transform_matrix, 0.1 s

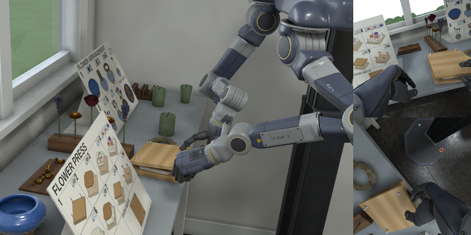R 337 64 64, 88 6 -47, -47 0 -88, 31, tips 15 26 124, 24 73 125, 7 70 126, -10 40 62, -21 40 57. L 360 235 72, 4 -40 -91, -100 6 -7, 0, tips 14 -38 125, 16 -55 126, 6 -43 74, -10 -40 66, -22 -39 60. Base. Camera 534 1426 730, -10 -92 -37, -99 8 9
right matrix: 0.053 -0.469 0.881 0.337 -0.998 0.002 0.062 0.064 -0.031 -0.883 -0.468 0.064; gripper: 0.031; thumb: 0.015 0.026 0.124; index: 0.024 0.073 0.125; middle: 0.007 0.070 0.126; ring: -0.010 0.040 0.062; little: -0.021 0.040 0.057
left matrix: -0.085 -0.996 0.039 0.360 -0.913 0.062 -0.403 0.235 0.399 -0.070 -0.914 0.072; gripper: 0.000; thumb: 0.014 -0.038 0.125; index: 0.016 -0.055 0.126; middle: 0.006 -0.043 0.074; ring: -0.010 -0.040 0.066; little: -0.022 -0.039 0.060
base: 0.000 0.000 0.000

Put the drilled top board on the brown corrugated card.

right matrix: 0.054 -0.469 0.882 0.330 -0.998 0.002 0.062 0.066 -0.030 -0.883 -0.468 0.060; gripper: 0.028; thumb: 0.015 0.025 0.124; index: 0.023 0.069 0.126; middle: 0.006 0.068 0.125; ring: -0.010 0.039 0.064; little: -0.021 0.039 0.059
left matrix: -0.085 -0.996 0.039 0.360 -0.914 0.062 -0.402 0.235 0.397 -0.070 -0.915 0.072; thumb: 0.015 -0.038 0.125; index: 0.015 -0.055 0.126; little: -0.021 -0.039 0.060
